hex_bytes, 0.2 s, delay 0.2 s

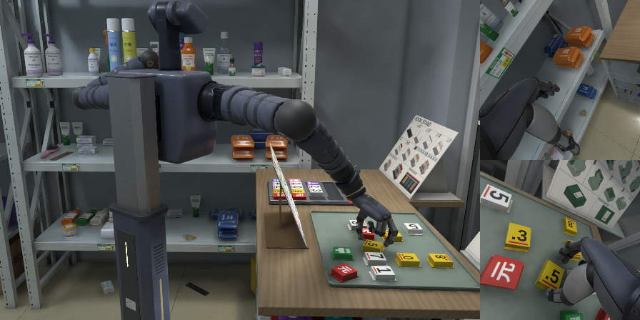R 382 530 1114, 0 100 0, 88 0 -47, 56, tips 15 11 124, 23 82 125, 6 82 125, -10 40 66, -22 39 60. L -288 242 1819, 0 100 0, -58 0 -81, 96, tips 15 12 123, 21 -106 124, 4 -106 125, -12 -107 122, -28 -104 102. Base. Camera 571, 0 26 97, 100 0 0

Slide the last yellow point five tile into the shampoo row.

7FD7FF80780080080069A800800800800800800800800800800800800800800800800800800800800800000800800800800800800800800800800800800800800800800800800
